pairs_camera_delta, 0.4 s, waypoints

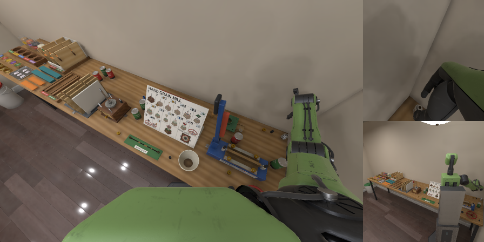R 657 -15 712, 5 33 94, 97 19 -12, 15, tips 15 25 124, 15 68 126, 6 43 74, -10 40 66. Base. Head 0 58. Camera 797, 0 -53 -85

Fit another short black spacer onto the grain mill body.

position x=+0 y=+56 z=+90 grip=-1 thumb thumb_x=+0 thumb_y=+1 thumb_z=+0 index index_x=+0 index_y=+0 index_z=+0 middle middle_x=+0 middle_y=+0 middle_z=+0 ring ring_x=+0 ring_y=+0 ring_z=+0 | base forward=+0 left=+0 turn_left=+0.0
